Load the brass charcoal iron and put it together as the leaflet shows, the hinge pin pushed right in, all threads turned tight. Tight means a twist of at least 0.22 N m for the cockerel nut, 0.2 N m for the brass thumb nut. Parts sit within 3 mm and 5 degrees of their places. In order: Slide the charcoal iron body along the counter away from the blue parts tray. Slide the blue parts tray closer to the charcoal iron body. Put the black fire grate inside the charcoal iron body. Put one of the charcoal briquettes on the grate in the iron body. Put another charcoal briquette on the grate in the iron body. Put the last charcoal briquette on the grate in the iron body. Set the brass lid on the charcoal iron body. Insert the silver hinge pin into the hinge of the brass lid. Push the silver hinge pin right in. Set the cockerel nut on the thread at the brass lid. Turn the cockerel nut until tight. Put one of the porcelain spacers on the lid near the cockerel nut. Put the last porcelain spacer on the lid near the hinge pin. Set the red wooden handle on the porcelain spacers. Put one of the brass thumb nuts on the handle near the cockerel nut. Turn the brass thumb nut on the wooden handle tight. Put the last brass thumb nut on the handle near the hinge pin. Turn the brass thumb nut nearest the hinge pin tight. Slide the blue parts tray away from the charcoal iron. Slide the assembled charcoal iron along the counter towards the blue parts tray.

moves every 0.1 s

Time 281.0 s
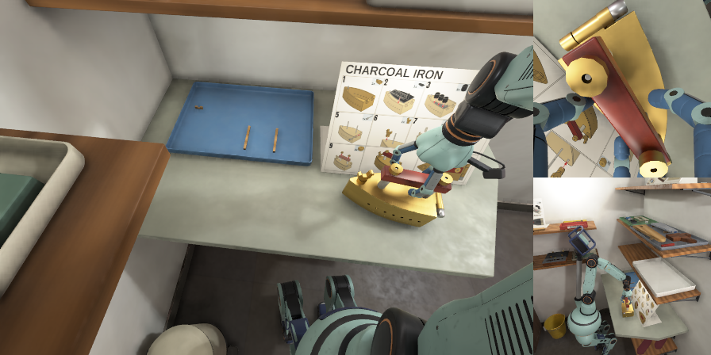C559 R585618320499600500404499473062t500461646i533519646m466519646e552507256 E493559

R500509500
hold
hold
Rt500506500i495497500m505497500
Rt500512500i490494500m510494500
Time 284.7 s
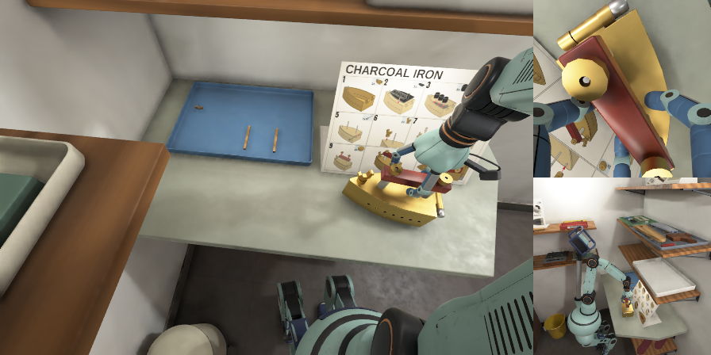C559 R585620320500600500404500473053t500466646i530517646m470517647e552507257 E493559

R500516501
R500510500
hold
hold
Rt500505500i495497500m505497500
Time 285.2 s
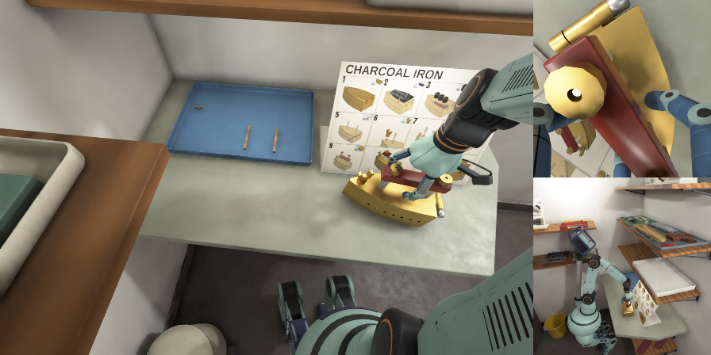C559 R585624320499600500404500473052t500466646i530517646m470517647e553508260 E493559

Rt500511500i490494500m510494500
Rt500511500m510494500
Rt500511500i490494500m511494500
Rt500505500i495497500m505497500
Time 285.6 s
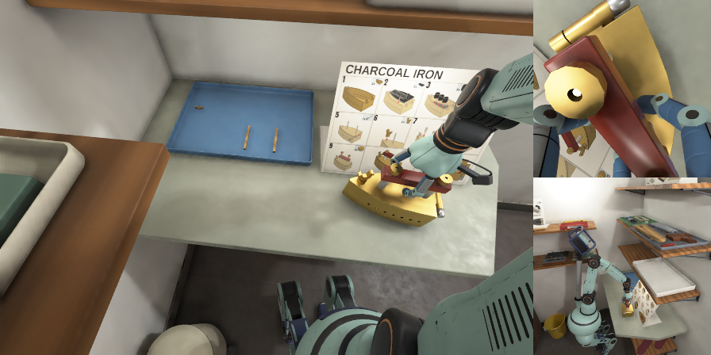C559 R585624320500600500404500473033t500476646i522513646m479512647e553508260 E493559

Rt500506498i491495497m509495496
Rt500504500i497498500m504498500
Ri497498500m503498500
Rt500501501i500500501m499500501
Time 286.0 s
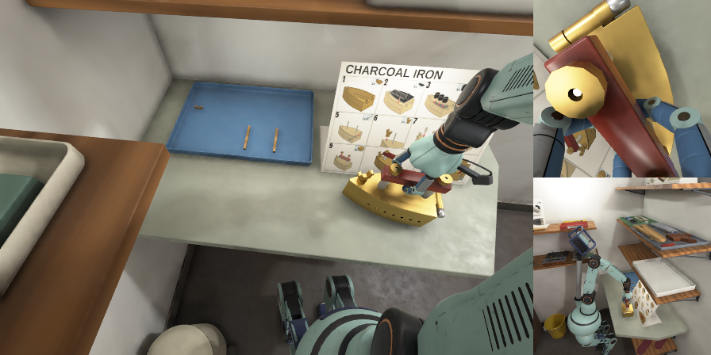C559 R585624320500600500404500473017t500483646i515508646m486508646e553508260 E493559

Rt500507496i490494494m510494494
Rt500514492i481489488m519489488
Rm518490488
Rt500506498i492495497m505498498
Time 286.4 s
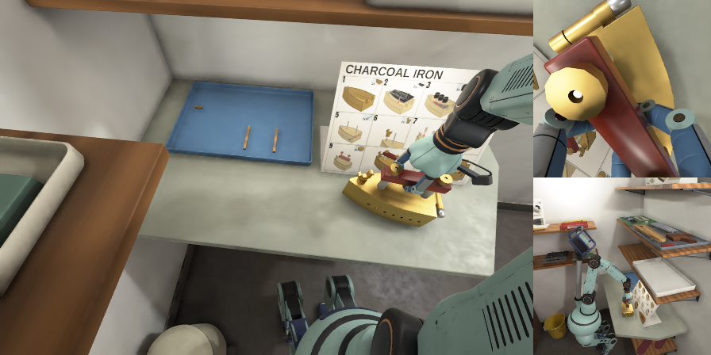C559 R585624320499600500404500473000t500489643i509505642m496501640e553508260 E493559

Rt500505498i491495496
Ri491494495
Rt500506498
Rt500504499i493494496m502502500
R500496500i494495497m501502501
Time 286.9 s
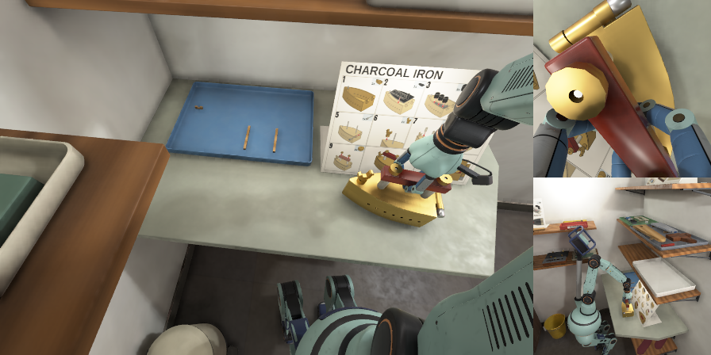C559 R585624320500600500404500473002t500489644i509505643m495502641e553508260 E493559

R500494500t500503499i495495498m500503501
R500492500t500502499i496495498m499503501
R500490500t500501500i497496499m498504502
R500489499t500499500i497497498m497505502
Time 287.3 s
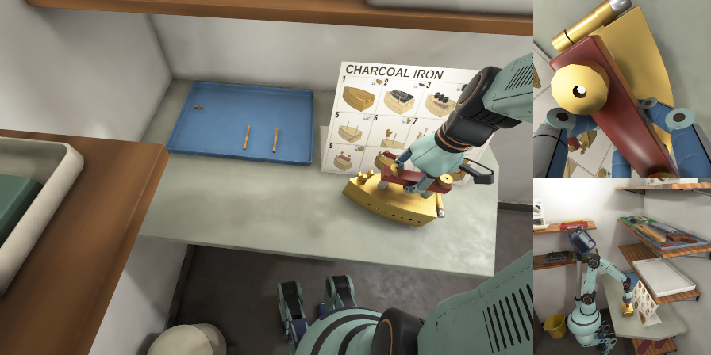C559 R585623320499600501404500473007t500488645i512506646m493503643e553507259 E493559

R500488499t500499500i496499498m498502501
Rt500499500i495498498m499502501
R500486499i493497497
Rt500504499i489495495m504500499
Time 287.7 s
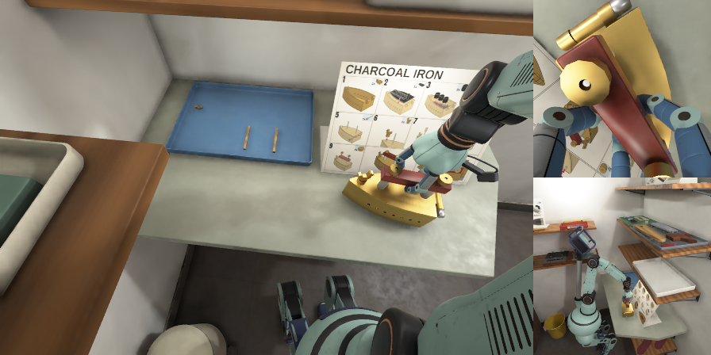C559 R585621320500600501404500473020t500483647i520511649m487505646e552507257 E493559

Ri486492493m506499497
R498495499t500506497
R493495499i485492493m506500497
R487495500t500505497m505501498
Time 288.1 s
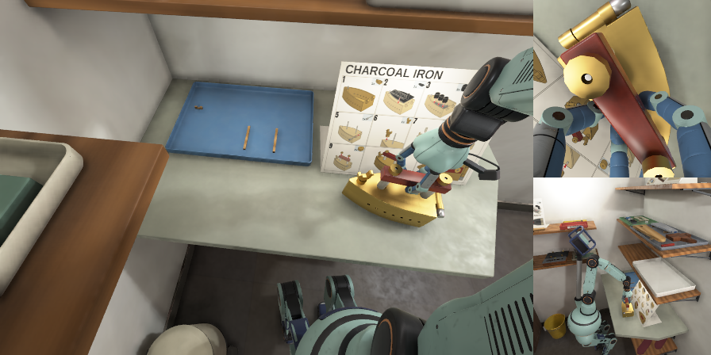C559 R584619321500600501404500473026t500480648i526512651m486503646e551507256 E493559

R484496501499499500500t500507497i482493493m506502498
R482497500t500511496i477491491m509501497
R481498500t500514494i473489488m512500495
R481499500499499501500t500515493m513501495
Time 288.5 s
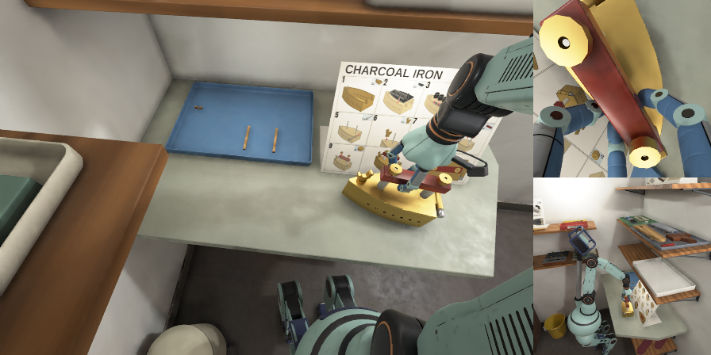C559 R578618322501600501404501471027t500479648i527511651m487499644e550506254 E493559

R482500499m511505497
R483500498t500515494m508508499
R487501497i473491489m507510500
Rm509505498
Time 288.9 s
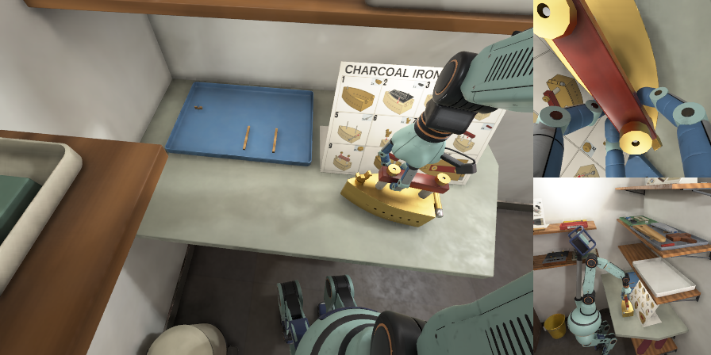C559 R574618322500600501405501470026t500479648i528509650m489496643e550506254 E493559

hold
hold
R499507496t500508497i486496496m504502499
R503507495t500501500i499500500m500501500
R505505495t500497500i502500500m498501500
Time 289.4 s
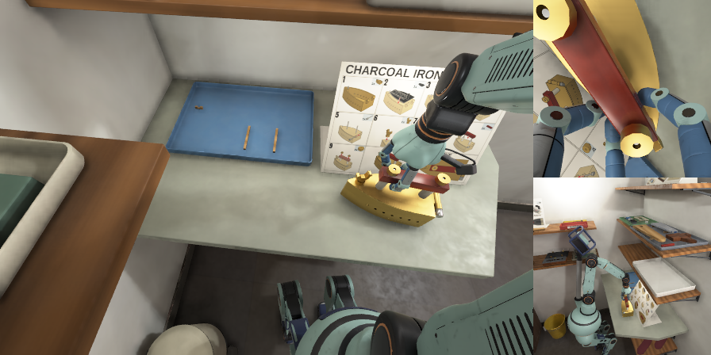C559 R575618322500600501405501470026t500480647i528511650m489496643e551506254 E493559

R507503494t500494500i504500499m496502500
Rt500490500i506504498m488510502
R502501496499500500500t500480498i509509497m476519502
Rt500481498i505508498m473521502
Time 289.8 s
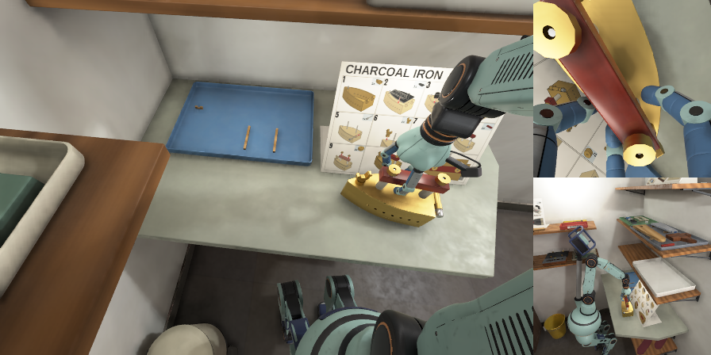C559 R576619321500600501405500470039t500471648i532512649m481500644e551506255 E493559

Ri501505498m484518501
Rt500500499i498502499m497509501
Rt500506500m505503501
Ri498500500m505499501
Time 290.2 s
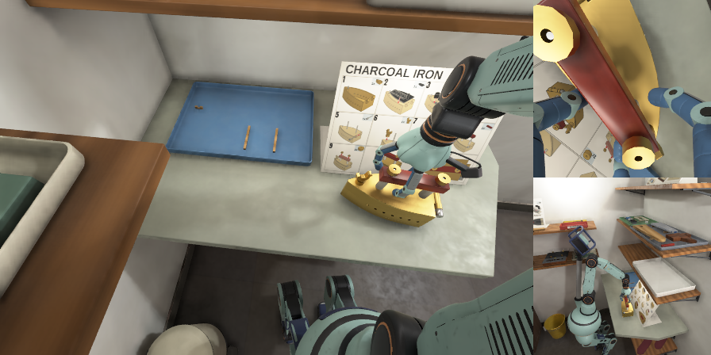C559 R577619321500600500405500470065t500458646i534519647m464520646e551506255 E493559

hold
R500499500
R500490501
R500481502
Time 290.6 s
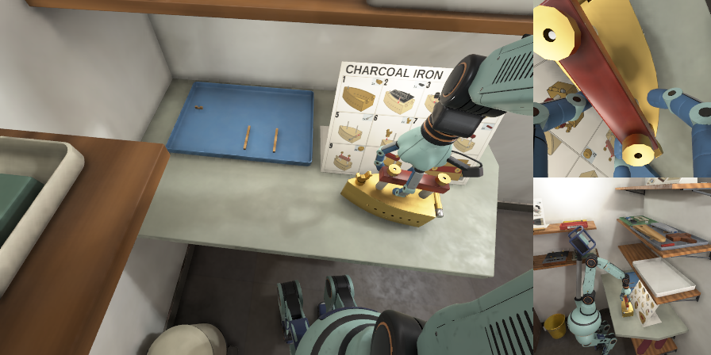C559 R576618321500600500405500470060t500462646i533519647m467519647e550506254 E493559

R501475503
R503473502t500505500i494497499m505497500
R513474495499498503500t500511500i489494499m510494500
R526477487499496505500t500511500i489494499m510494500
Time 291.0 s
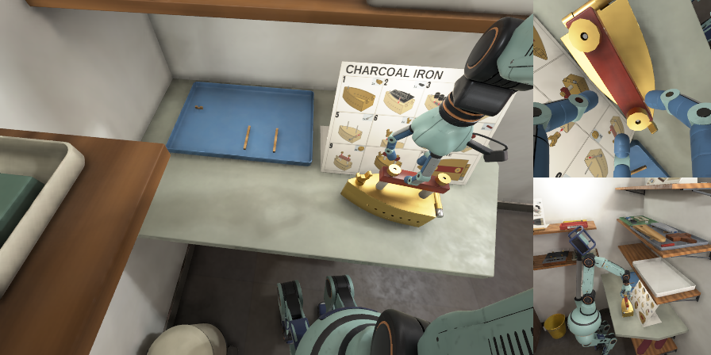C559 R579606321498600500405498469051t500466646i529516647m471517647e549505249 E493559

R538483479501497506500t500511500i489494500m510494500
R544489472502498505500t500511500i490494500m511494500
R545496466503502503500t500502500i498499499m503498499
R542505463503507502500t500510496i487493494m513492494
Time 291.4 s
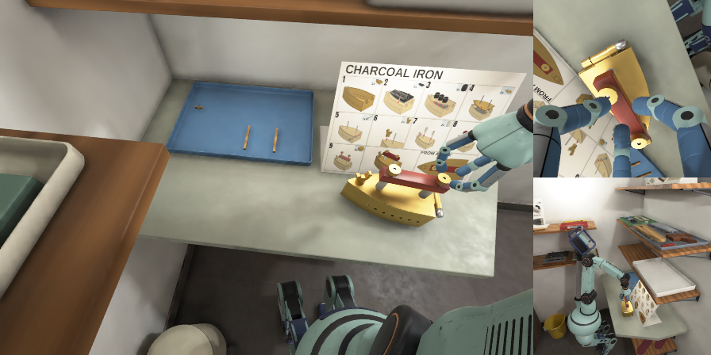C559 R597601310490599503406492467026t500479646i518510646m482510647e547505249 E493559

R537520467505515502500t500503500i498499500m502499499
R532535476506521504500t500510497i488493495m512493495
R523544491503520512500t500499502i502501503m498501503
R517548504501517522500t500503499i496497498m504498499
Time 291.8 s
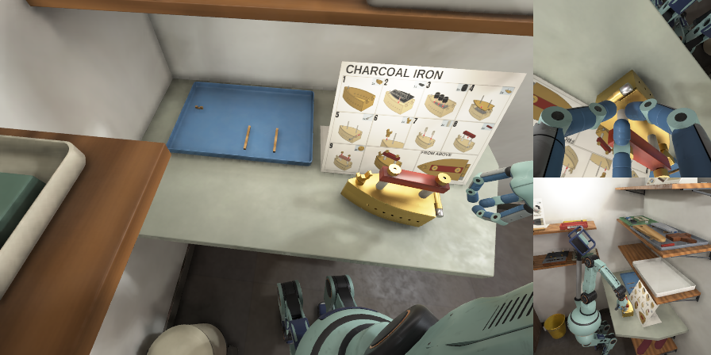C559 R610613300482597514402483492009t500485644i510506643m490505643e556507257 E493559

R513547513499514528500t500510495i488493493m512493493
R511543517498510529500t500500501i499500500m501500500
R508539518498507529500t500503499i495498498m505497498
R507535516498505528500t500493504i509506505m492506505
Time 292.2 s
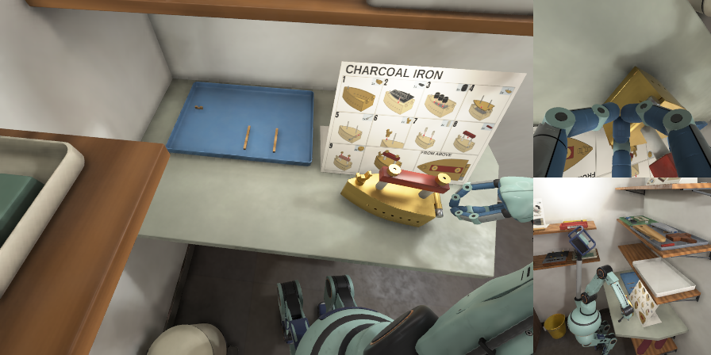C559 R613632307444581517419442508004t500487644i507504643m492504643e590521273 E493559

R506529512498504524500
R505523509499503519500
R503514506499502513500
R501508503499501508500
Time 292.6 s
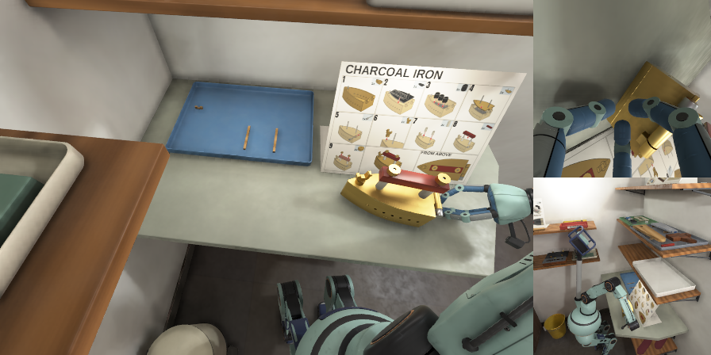C559 R615641311424562518439422513017t500483646i514508646m486508646e608539280 E493559

R500504501
hold
hold
R493500502
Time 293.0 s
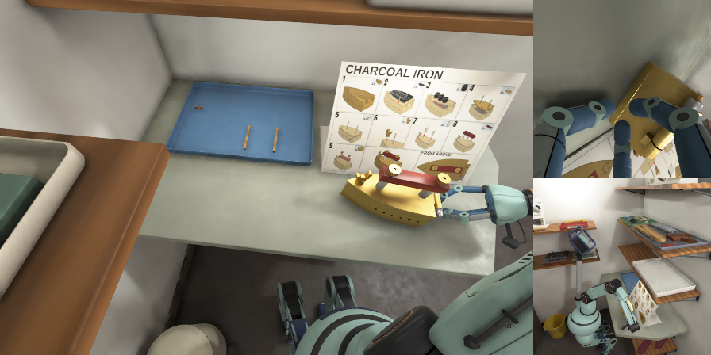C559 R615642312421559518442419514018t500483646i515508646m486509647e610540281 E493559

R486500504
R483500505
R484501504
R486500504
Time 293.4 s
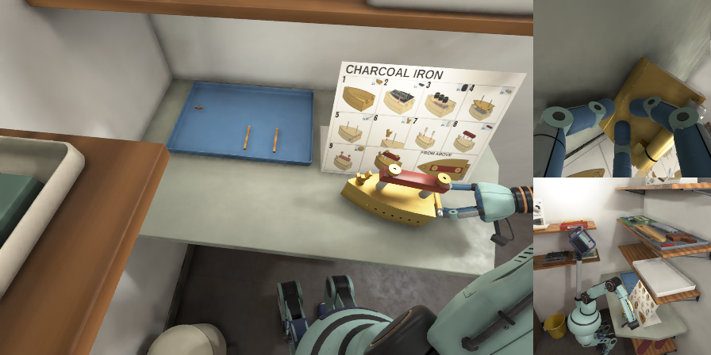C559 R608643313421559518442419514018t500483646i515508646m486509647e606538282 E493559

R488500504
R486500505500499501500i500502501
R482500506500498501500m498505502
R479501507500497500500i502506503m496507504
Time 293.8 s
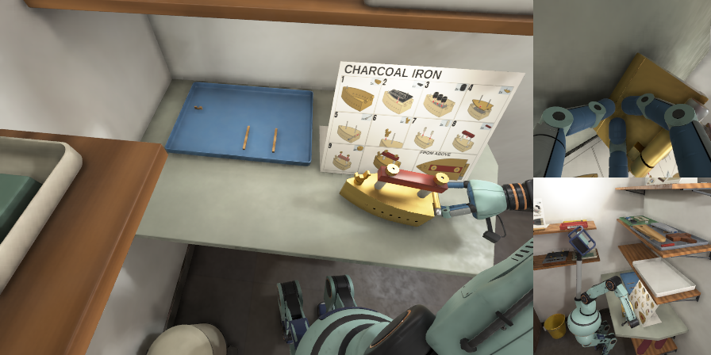C559 R604642315421559517442419512012t500483646i514499644m489500643e603537284 E493559

R476501507500497500500i503510504m493509505
R477501507500498500500i503512504m492511506
R479501506500498500500i504513505m491512506
R480501506500497500500i504514505m491513506
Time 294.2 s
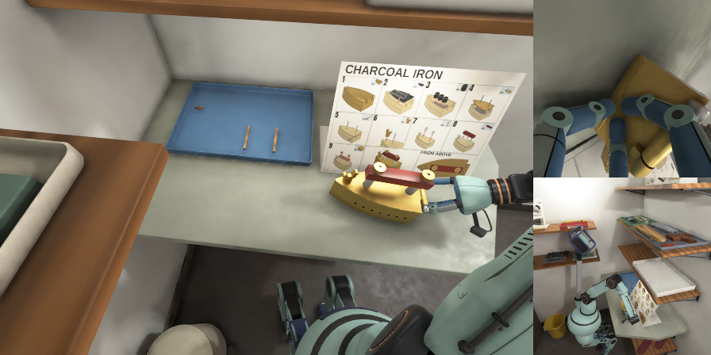C559 R597643317421559515442419510012t500483646i513501644m488501643e600536286 E493559

R480500506i505515505m490515506
R480500505499498501500i505516505m490516506
R482500504500498501500i506517505m490516506
R488500503i506517505m492517506
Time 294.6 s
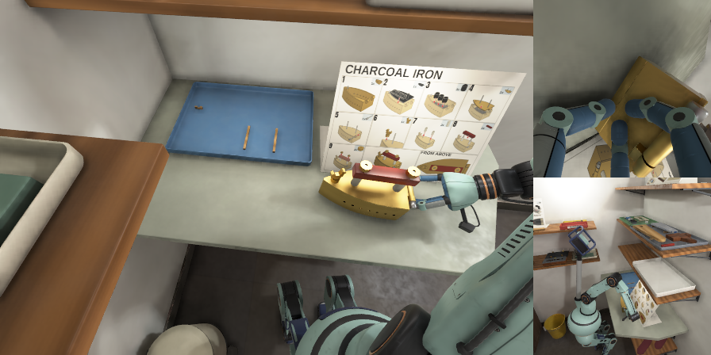C559 R591643319420559512441419508015t500483646i513506646m485506646e597535287 E493559

R493499501i506516504
R495499500i506514503m493514504
Ri506512503m494513503
Ri507511503
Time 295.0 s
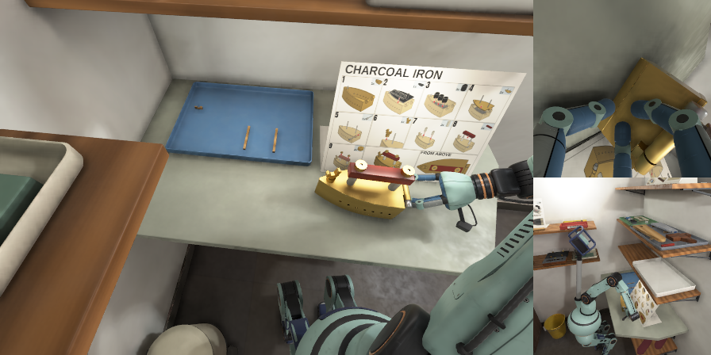C559 R591643319420559512441419508020t500483646i514511647m484510648e596535288 E493559

Ri506509502m495511502
Ri506508502m496510502
Rm496509502
Ri506507502m497508502
R496499500i505506502m497507502
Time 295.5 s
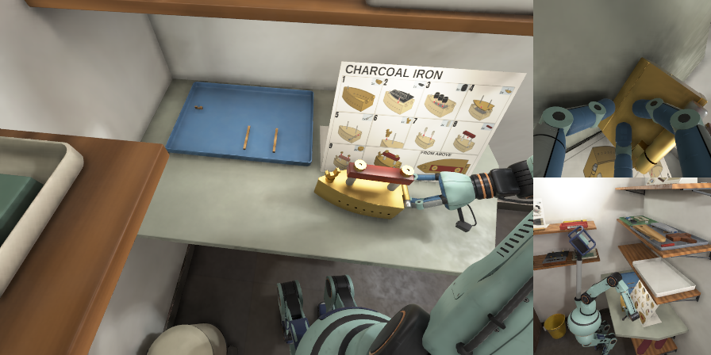C559 R590643319420559512442419508022t500483647i515512647m483512648e596535288 E493559

R491499502499499500500i505505502
R484499504499498500500i505504502m498506501
R476500506500498500500m498506501
R470501507500498500500i503507502
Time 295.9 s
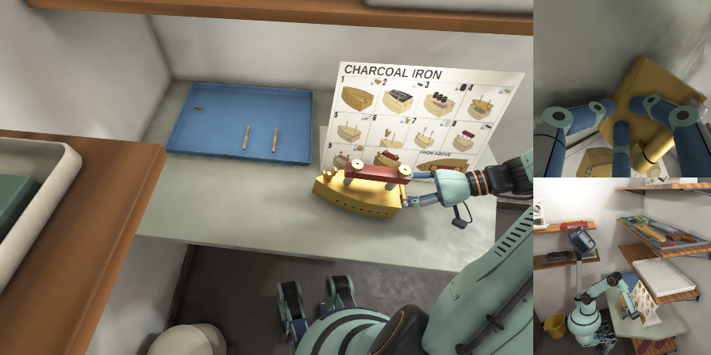C559 R587642321420559510441419507017t500483647i517504646m486505645e593534289 E493559

R465502507500497500500i503510503
R466501507500497500500i503511503m495512504
R470500505499497501500i502511503m495511504
R472500505500497501500m494511505
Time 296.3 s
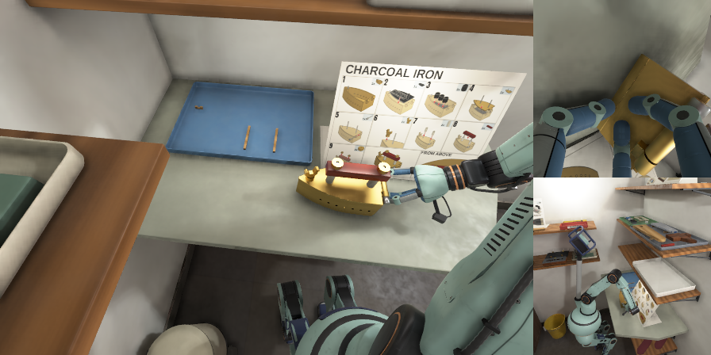C559 R577643323420559507441419505018t500483646i517506646m487507645e588532291 E493559

R471500505500498500500i501512503m494512505
R470500504500498500500
R470500504500498501500i501511502m493512504
R470500503500498501500i501510502
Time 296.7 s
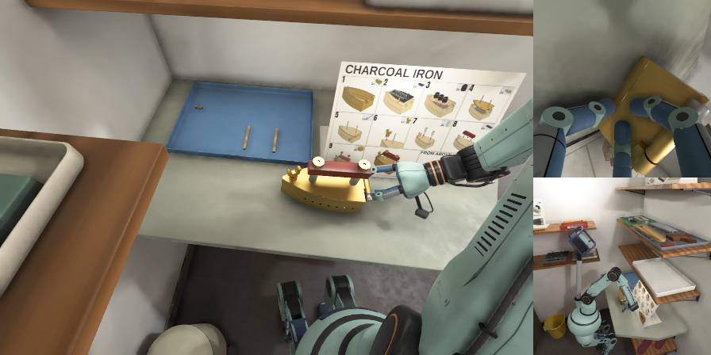C559 R565643325420559504441419503018t500483646i516509647m486508647e582531292 E493559

R470500503500498500500i501510502
R470499502500498500500
R471499502500498501500
R471500502500498501500
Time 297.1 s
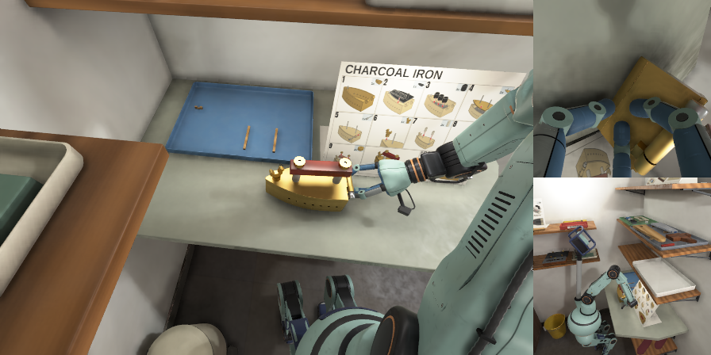C559 R554643326420559502441419501019t500483646i514509647m485509647e576529293 E493559

R475500501i502509502
R478499501
R485499501m496510503
Ri503508502
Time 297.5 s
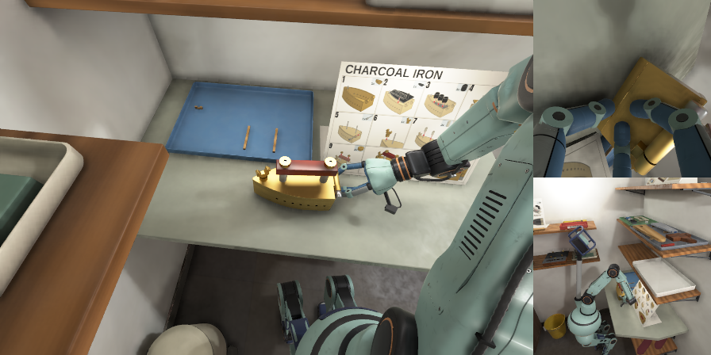C559 R547643327419559501441419500019t500483646i514510647m484509647e573528294 E493559

Ri503507502
hold
Rm497509502
R505499499i503506501
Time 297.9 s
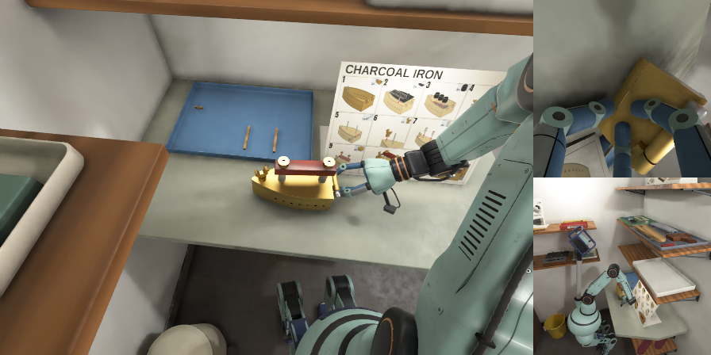C559 R547643327419559501441419500021t500483646i514511647m484511648e573528294 E493559

R516498499500499500500t500497500i507507501m494510502
R522496500500499498500t500485500i516509499m484513499
R521494499501500495500t500483500i515504499m486504498
R514489498502502486500t500486500i510501499m491499498
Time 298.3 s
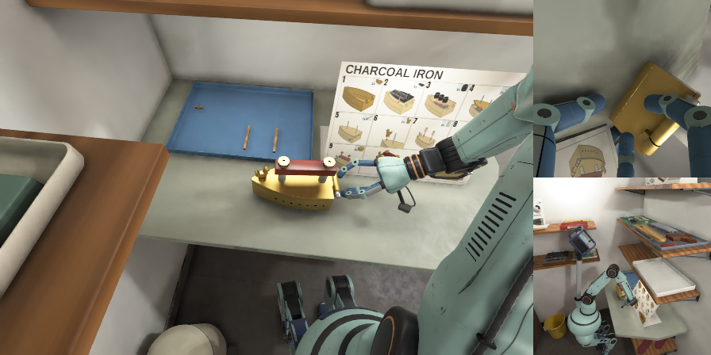C559 R556641326423564502436423500052t500469647i528519647m470522648e575527292 E493559

R506485498504503476500i504498499m497496498
R501482497505503470500
R501481496505503468500
R503480495505503467500m500499500
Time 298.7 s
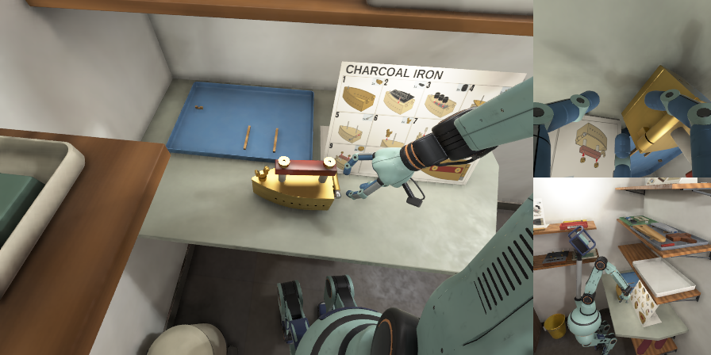C559 R558635325453588509412453499054t500465647i530517646m470518646e559512272 E493559

R504479494506503468500
R507471493508503470500
R511463492509503473500
R514465491513503481500
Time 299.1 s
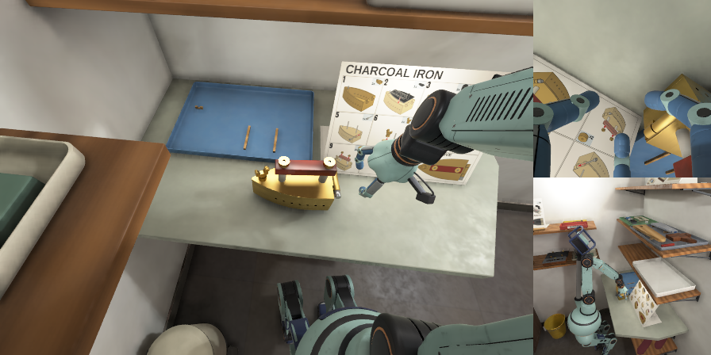C559 R563620322501597525400501501054t500465647i530517646m469518646e548505245 E493559

R515472492519502490500
R511486494518500496500
R507497497512500498500
R504501500505500499500
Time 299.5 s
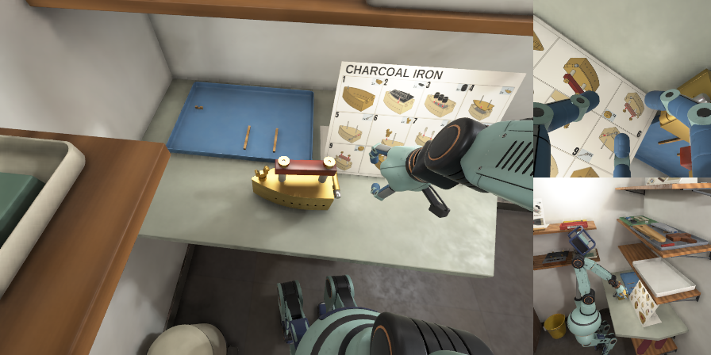C559 R567615321507589546400507502054t500465647i530517646m469517646e544505228 E493559

hold
R500500499500500500500
hold
R500500500
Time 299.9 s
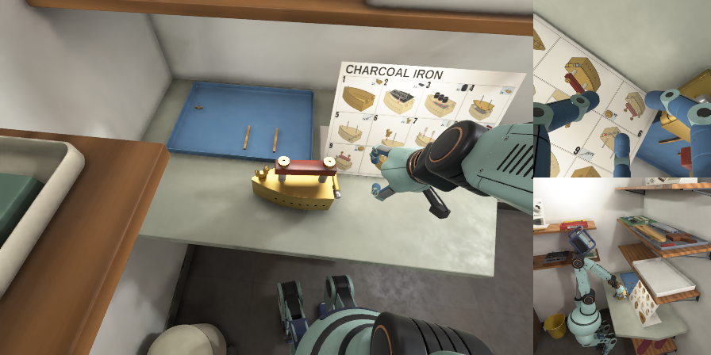C559 R567615321507589546400507502054t500465647i530517646m469517646e544505227 E493559

hold
hold
hold
hold
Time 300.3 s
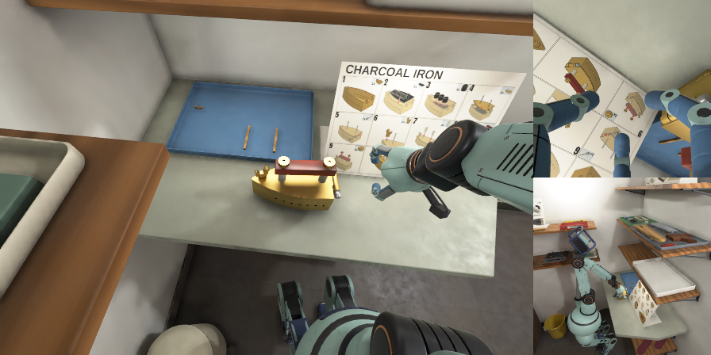C559 R567615321507589546400507502054t500465647i530517646m469517646e544505227 E493559

hold
hold
hold
hold
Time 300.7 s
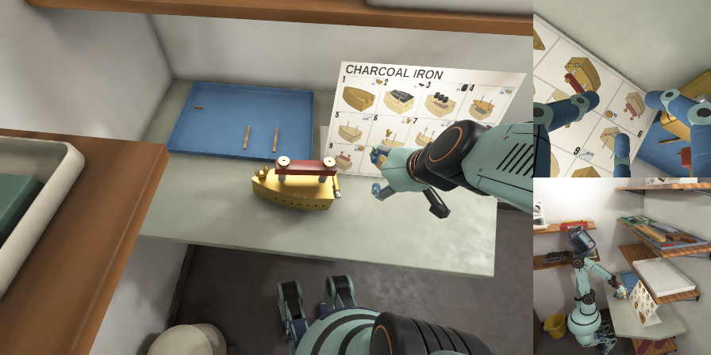C559 R567615321507589546400507502054t500465647i530517646m469517646e544505227 E493559

done
